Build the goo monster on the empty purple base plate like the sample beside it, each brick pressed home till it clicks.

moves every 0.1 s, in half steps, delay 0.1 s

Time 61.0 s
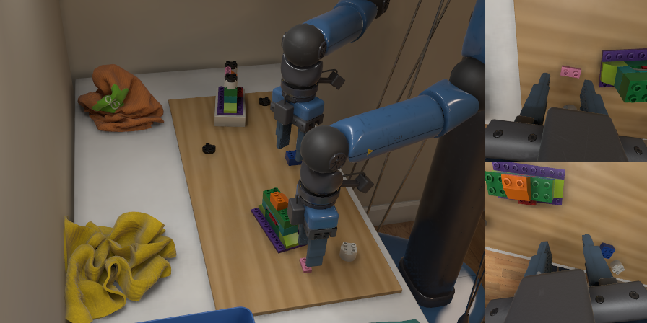C538 R535673490500600500432500573043e577620558 L540693437501600500483500599044e610623472

R530544616502454501500
R530556616502456501500
R530560613500458500500
R528556606500460500500
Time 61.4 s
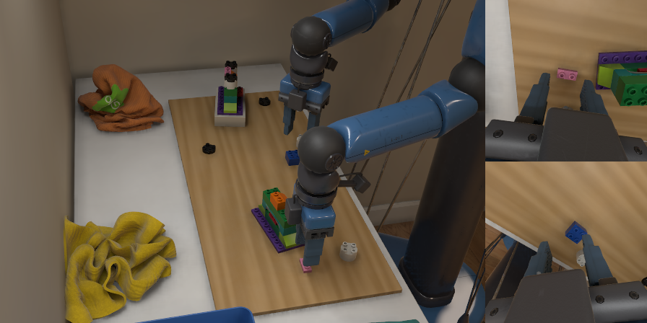C538 R542682515500600500411500546043e590623579 L539693437500600500483500599044e610623472

R521540581502468501500
R514524551502480501500
R508512523
R501504506500498500500
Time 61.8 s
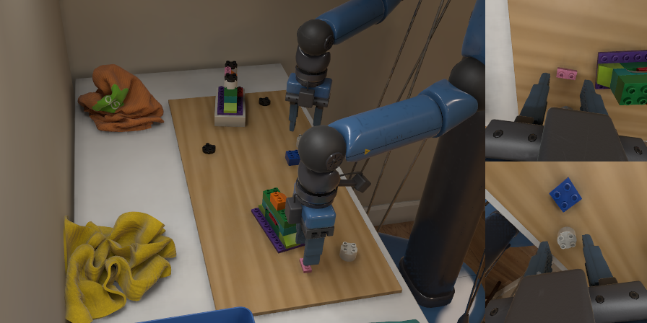C538 R547691533500600500403500524043e601621591 L539693437500600500483500599044e610623472

hold
hold
L502514504
L504530505500498500500
